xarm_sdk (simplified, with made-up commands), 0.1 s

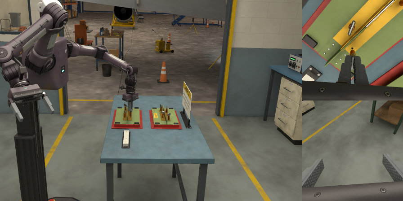R 227 -672 445, 59 -54 -60, -67 -74 1, 110. L 497 318 113, 0 0 -100, 72 69 0, 5. Base. Camera 653 -1698 853, 0 95 -31, 100 2 3
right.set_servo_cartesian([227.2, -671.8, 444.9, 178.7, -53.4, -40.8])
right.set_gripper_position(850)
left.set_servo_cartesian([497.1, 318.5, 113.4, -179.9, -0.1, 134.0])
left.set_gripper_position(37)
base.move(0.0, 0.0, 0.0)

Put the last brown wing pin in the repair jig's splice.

right.set_servo_cartesian([227.1, -671.9, 444.8, 178.7, -53.4, -40.8])
left.set_servo_cartesian([497.1, 318.3, 111.8, -179.9, -0.1, 134.0])
left.set_gripper_position(4)
